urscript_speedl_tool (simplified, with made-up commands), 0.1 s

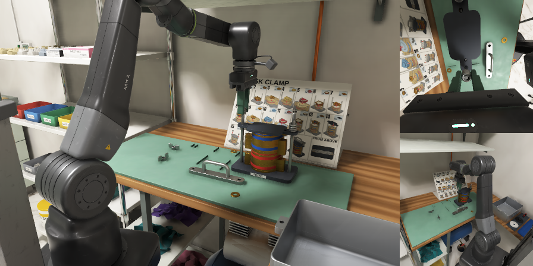R 133 237 904, 0 100 0, -51 0 -86, 23. Base. Camera 448, -1 33 94, 100 2 0

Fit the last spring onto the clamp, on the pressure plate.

speedl(in_tool([-0.003, -0.002, 0.076, 0.00, 0.00, 0.00]), a=5)
rq_move(254)
set_base([0.000, 0.000, 0.00])
